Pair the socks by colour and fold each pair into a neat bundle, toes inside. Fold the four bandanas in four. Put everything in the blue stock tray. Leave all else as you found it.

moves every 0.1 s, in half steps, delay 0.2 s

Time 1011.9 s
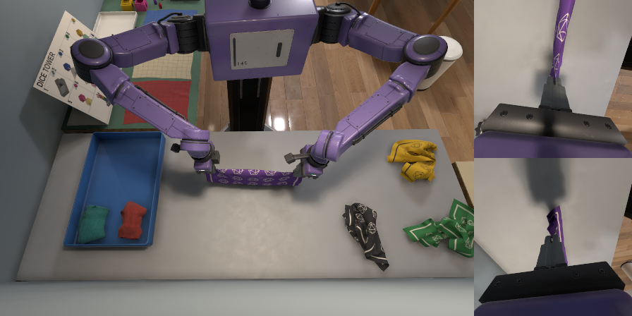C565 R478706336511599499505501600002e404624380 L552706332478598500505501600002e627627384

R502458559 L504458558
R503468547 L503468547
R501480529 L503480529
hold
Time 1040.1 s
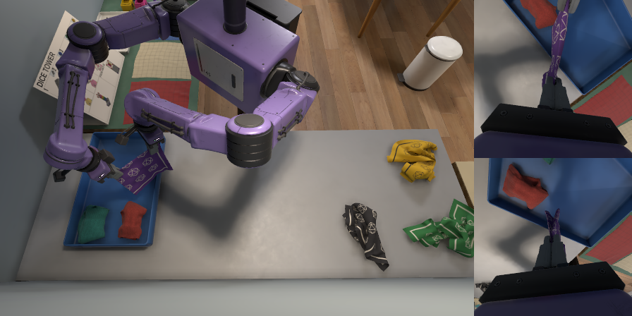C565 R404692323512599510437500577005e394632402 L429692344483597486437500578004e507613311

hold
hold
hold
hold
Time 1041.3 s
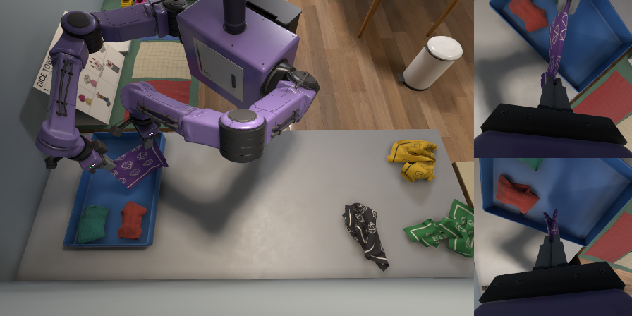C565 R396690333512599508445500584005e388628412 L423690351478597486446500584004e502613315

R450490571501522502500e470498577 L464488549497522509500
R452490572501522502500 L465492551496520508500
R454492574500520500500 L465494551495520511500
R456494574501520502500 L468496552495520511500
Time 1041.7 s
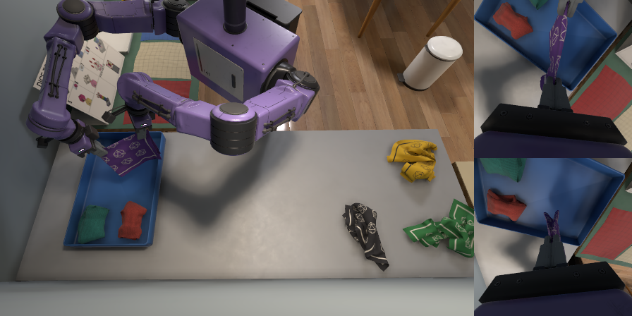C565 R388688344512599506456500590004e383627425 L417688359472595487456499590004e498613319

R458496576499520503500 L469496553495520511500
R460498576499520503500 L471496557495520511500
R461500581499520503500 L471500559495520511500
R462502585501520502500 L471502564496522512500
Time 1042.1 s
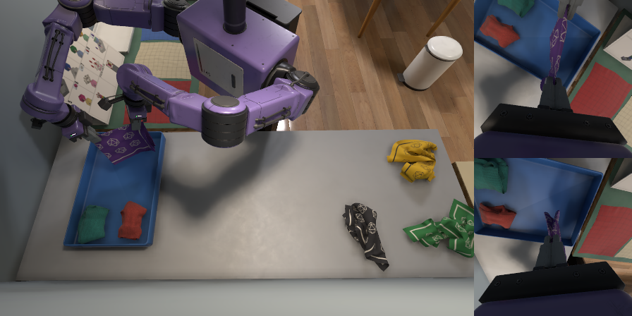C565 R381687356511599504466500594004e380627438 L411687367465593487466500594004e493613323

R462504589501520502500e497518590 L471504567496522515500
R463506591501522502500 L470504569496522515500
R465506593499520503500 L471506571496520515500
R466508592499520503500 L474506571497520514500
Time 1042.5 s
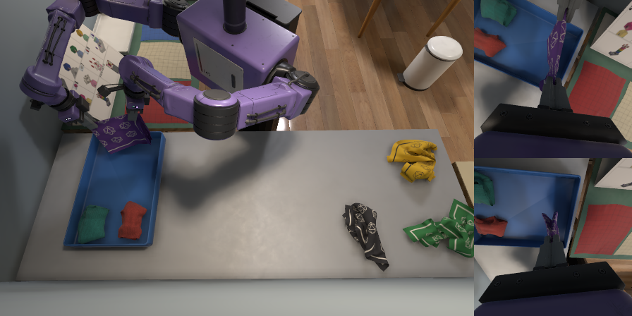C565 R375688370511599502477501597004e379629452 L406688377457590490477500597004e489615328

R471510588499520503500 L478508566497520514500
R474512581502518503500 L482510561499518513500
R481514571502518503500 L488514552501518512500
R486520564504516502500 L492520545502516510500
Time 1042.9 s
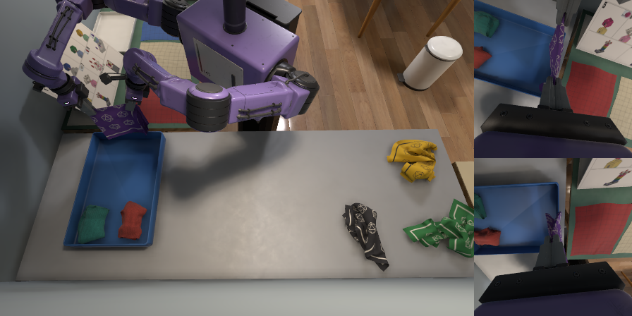C565 R370689385510600500488501599004e381633467 L402689389450586493488501599004e484616334

R492540555506516501500 L498540536506516508500
R495562545508514502500 L501562529507516507500
R496574529511510502500 L501574516511514505500e489542488
R497576509513506501500 L503576501513512501500
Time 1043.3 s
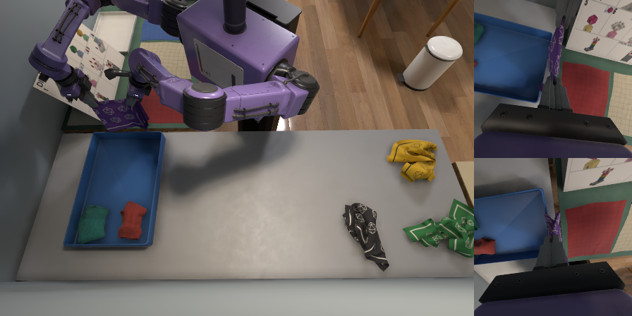C565 R369695394509600502497499600004e383637475 L401694395445583500497498600004e482621335

R497568482513502501500 L503568476512508496500
R496560456513500501500e476494427 L504560453513506494500
R497550432514500503500e474490406 L503554430512504489500
R496546417511500502500 L502548418512504489500
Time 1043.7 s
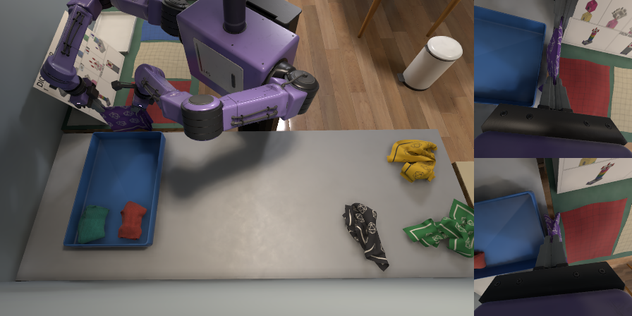C565 R368706393510599509499491600004e381637469 L401706394445583508502492600004e482628331

R497544415511500502500 L501546414511504488500
R498544416508500502500 L500544415512504489500
R499542421509498503500 L502544418512504489500
R497540422508498504500 L501542421512504489500
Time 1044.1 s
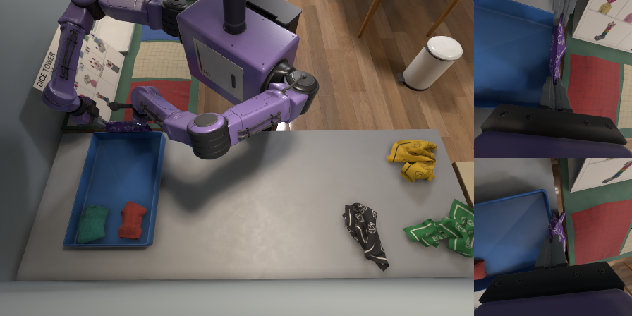C565 R368714380509598516499484599004e378636451 L400713381451586514504486599004e486634322

R497538422508498504500 L501540421512504489500
R497536422507500503500 L501540421512504489500
R500536422505500504500 L501540421514504488500
R498538423e519534409 L500540422514504488500
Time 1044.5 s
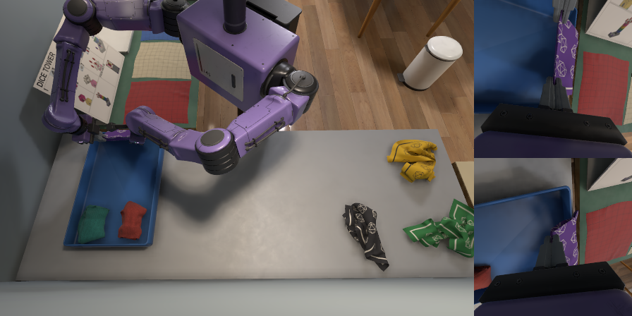C565 R367720368508597521499479598004e379638434 L400720368456587521505479598004e490641316

R498538423502500503500e525538417 L501540424511504488500
R499540425 L501540424511504488500
R499542425499500503500 L499540425508504487500
R498542426 L499542425510504486500
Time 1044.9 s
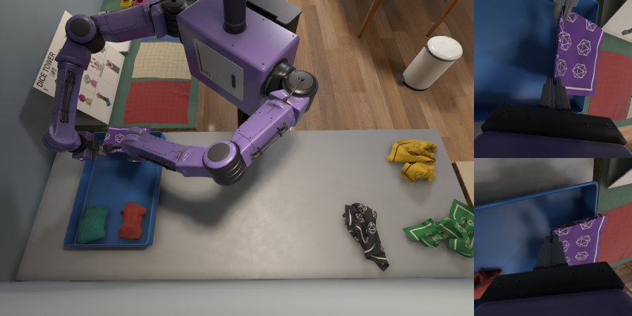C565 R367726356507597523499477597004e382643419 L400727356463589528505472596004e494648313

R498544426498500504500 L499542428508504487500
R498544426498500504500 L500544430509502489500
R498544431496500505500 L501544431508502490500
R500542437495498506500 L502542436507502493500
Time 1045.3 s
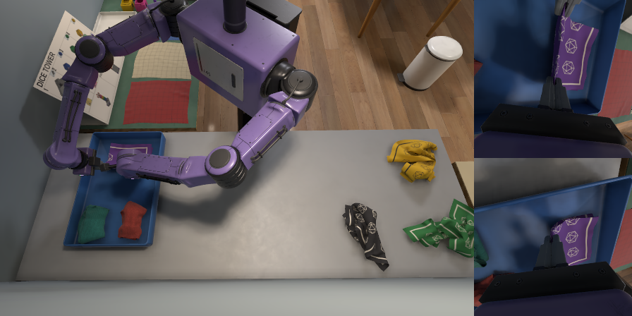C565 R367734344506597523499477597004e390651405 L399734344470590533505467594004e494655314

R500536447493498505500 L502536447505502494500
R501528460493500505500 L501528460
R500518476 L500518476
L499508488502500499500
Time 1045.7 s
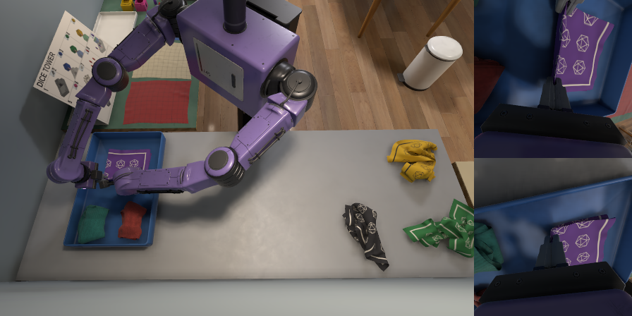C565 R367740334504598520499480598004e402660394 L400740334474589537505463593004e492661316

hold
hold
hold
R501498497497500499510 L501500497497500499510
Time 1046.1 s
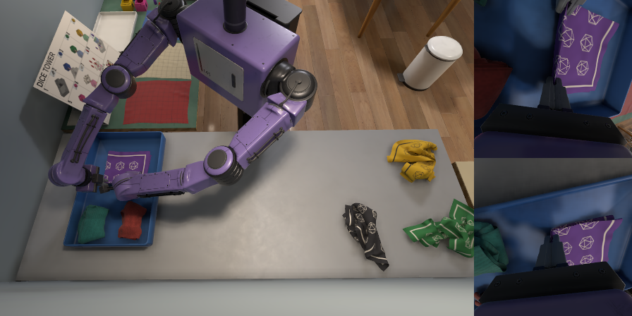C565 R367741333503598519500481598004e405662392 L399741333475589537505463593004e492662317

R500498493 L501500494
R499498491496500501500 L502498492494500499500
R502498492494500499507 L502498492494500499506
R500498490493500500500 L500498490493498500500
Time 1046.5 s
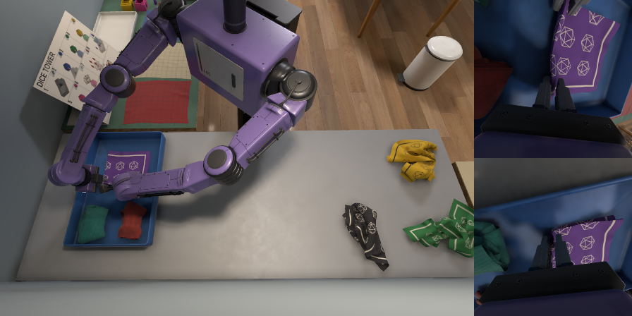C565 R367741332504598518500482598014e405662391 L399741332475590536504464593014e492661317

R499498491493500500507 L499498491493498500508
R499498491493500500500 L499498491
R502498492 L499498491496500501500
R501498494496500501500 L501498494496500501500
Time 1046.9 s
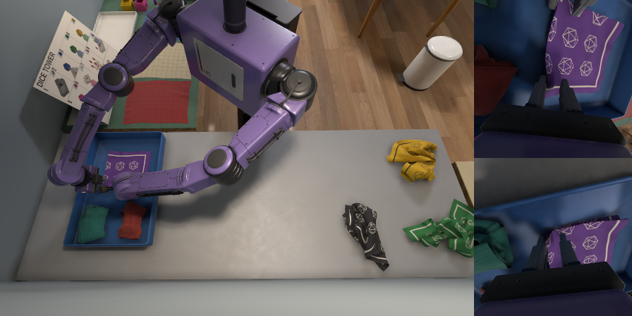C565 R366741331503599514500486599028e403660393 L399741331475591532504468595028e492660317

hold
hold
L500500500
hold
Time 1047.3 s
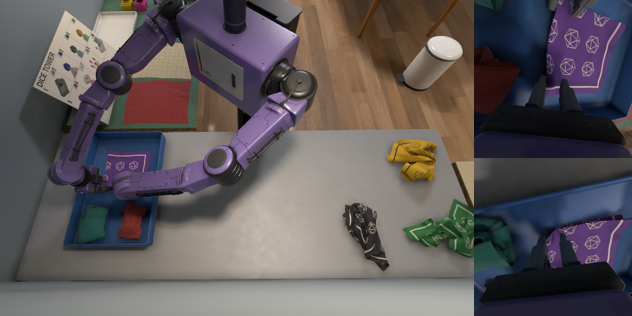C565 R367740330503599512500488599028e401659394 L399740330474592530504469595028e492660316

hold
R500492490494500499500 L500492493493500500500
R499484481487500499500 L500484483486498500500
R498472472481500501500 L502472474477496499500
R498462472478500500503 L504462471473496499503
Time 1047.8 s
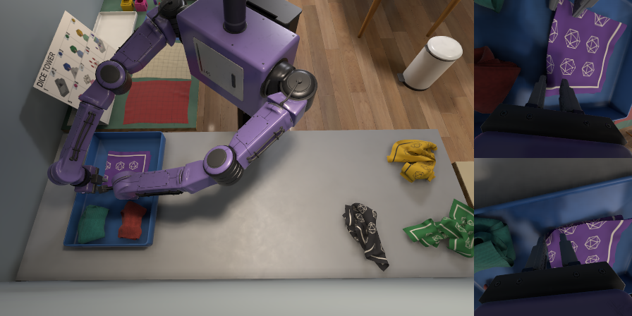C565 R367740329503599511500489599028e401659395 L399740329474592529504471596028e492658316

R500450478480500499500 L506450474474496498500
R502442489484500499504e458460541 L511442478477498499500
R503436498490500500500 L516436484482498495500
R504434502493500500500 L522434490485500496504
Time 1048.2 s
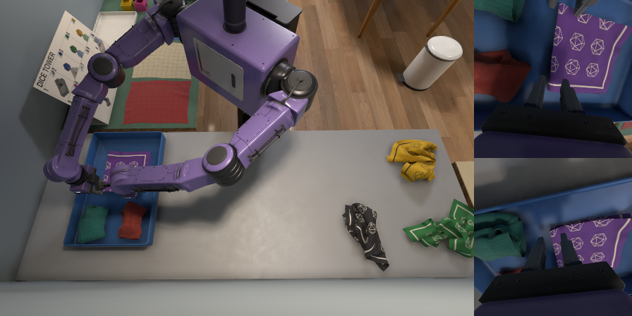C565 R366734325503600500500500600033e394652400 L400734325474595515501485599031e493650314

R506432505494500499500 L524434493488500494500
R506436508 L527436493491500494500
R506444508 L525444495495500493500
R506456508500500500503 L522454497498500494500
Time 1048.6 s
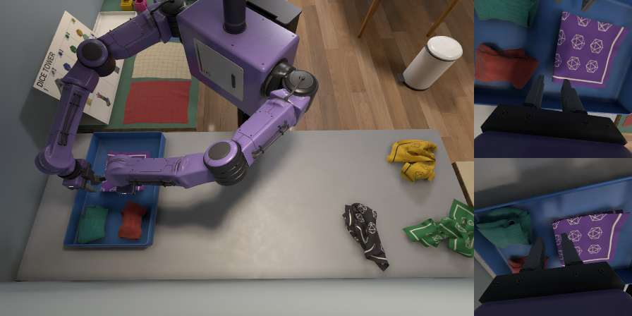C565 R367723325503600495500505600033e390645406 L403723323476597507501493600035e495640311

R503472505 L514472500
R502486503500500500500 L507486500
hold
hold
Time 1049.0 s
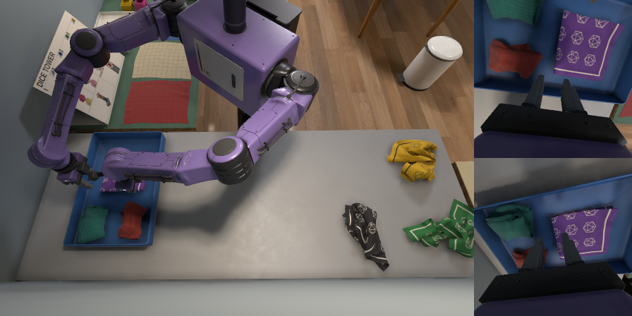C565 R368716326503600495500505600036e388641408 L407716323479598505500495600035e497636310

hold
hold
hold
B499500503
B497500510
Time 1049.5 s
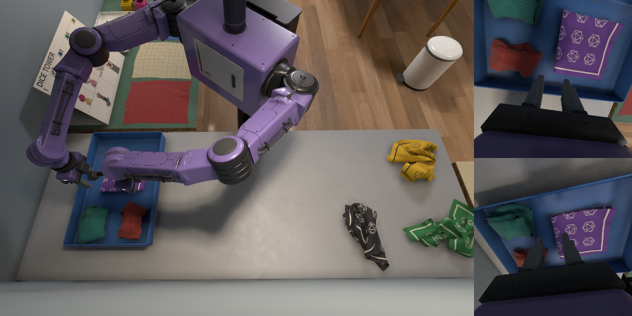C565 R368716327503600495500505600036e388641408 L407716323479598505501495600035e497636310

B494500522
B491500535
R506498498 L504498499 B487499548
L506498498500498500500 B484499558
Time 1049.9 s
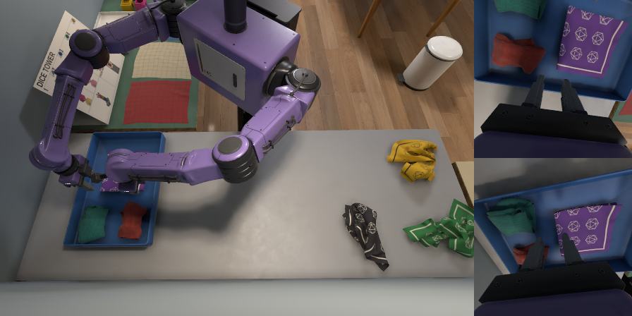C565 R374716321504600495495505600036e390641403 L413716319479598504495495600035e504636311

B481499566
R502498499 B480499572
B478498579
R502500499 L502500499 B477498584
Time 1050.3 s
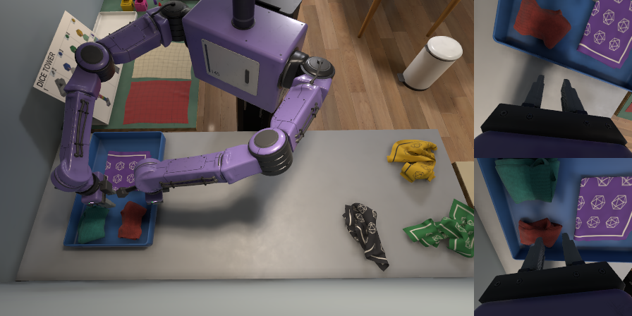C565 R398716304504600496477505597036e399641389 L437716310479598500477495597035e528636318

B476498585
R503498501 B476498584
B477498582
B478498579
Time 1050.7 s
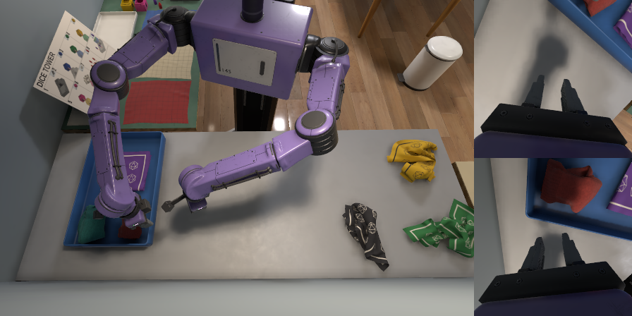C565 R434716289505600497455505589036e415641371 L470716303479598495455494589035e556636333

B479498573
B481499566
R498500501 L498500501 B484499556
R496500501 B487499547
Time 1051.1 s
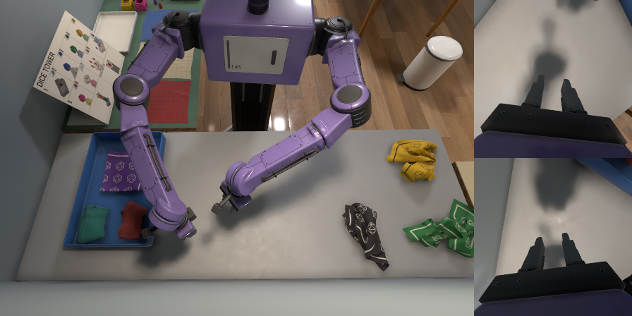C565 R467716284506600498437505578036e432641360 L500716305481598491437494578035e578636352

L494500499 B490499536
B493500524
R497500499 B497500512
R496500501 L496500501
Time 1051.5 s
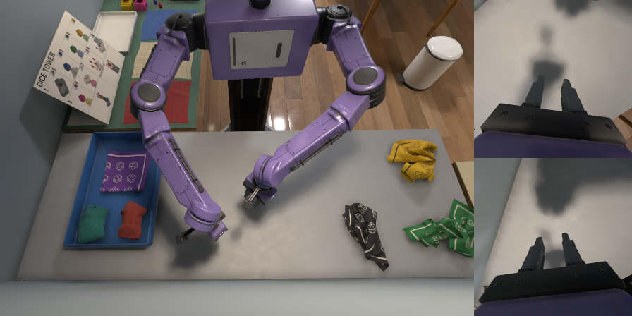C565 R485716284506600499429505570036e441641356 L515716308482598489429495570035e587636364

R496500501
hold
hold
hold
